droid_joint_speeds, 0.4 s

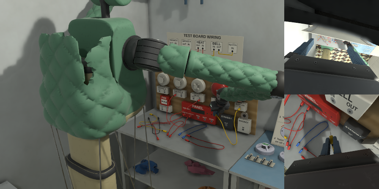R joints 66 58 -98 110 57 -34 15, 719 -230 139, 38 43 -82, 76 -65 1, 11. L joints 126 18 -108 68 123 -97 47, 882 34 813, 0 0 -100, 0 -100 0, 110. Torso joints 922. Camera -861 -1030 921, 70 63 -34, 65 -76 -6

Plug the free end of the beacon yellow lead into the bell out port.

[-0.27, -0.06, 0.42, 0.32, -0.90, -0.87, 1.67, 1.00, 0.00, 0.00, 0.00, -0.01, 0.00, 0.00, -0.01, 0.00, -0.001]
